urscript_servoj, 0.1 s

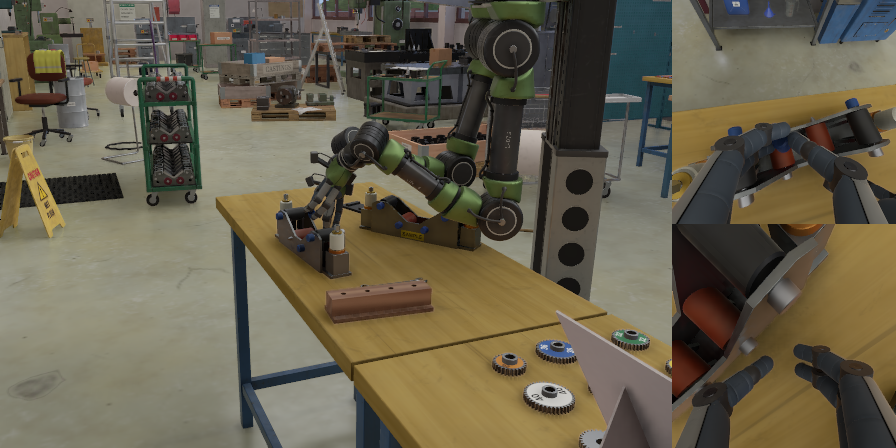R joints -29 10 104 31 -81 125, 500 69 44, 16 5 -99, -8 -99 -6, 22, tips 0 -20 146, 12 19 146, -12 19 147. L joints 4 -7 132 36 -84 98, 521 198 133, 57 10 -82, 26 -97 5, 4, tips 0 12 145, 12 -2 144, -12 -16 147. Torso joints 659. Base. Camera 234 1744 595, 14 -94 -30, -99 -15 0
servoj([-0.5071, 0.1695, 1.8133, 0.5352, -1.4109, 2.1783]) # right
rq_move(211) # right
set_thumb([0.000, -0.020, 0.146]) # right
set_index([0.012, 0.019, 0.146]) # right
set_middle([-0.012, 0.019, 0.147]) # right
servoj([0.0737, -0.1160, 2.3065, 0.6264, -1.4595, 1.7147]) # left
rq_move(247) # left
set_thumb([0.000, 0.012, 0.145]) # left
set_index([0.012, -0.002, 0.144]) # left
set_middle([-0.012, -0.016, 0.147]) # left
set_torso([0.659])
set_base([0.000, 0.000, 0.0000])

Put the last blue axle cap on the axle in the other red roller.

servoj([0.1546, 0.0597, 2.0898, 0.8313, -1.5999, 1.7414]) # left
rq_move(255) # left
set_thumb([0.000, 0.006, 0.142]) # left
set_middle([-0.012, -0.006, 0.144]) # left
set_base([0.000, 0.000, 0.0002])
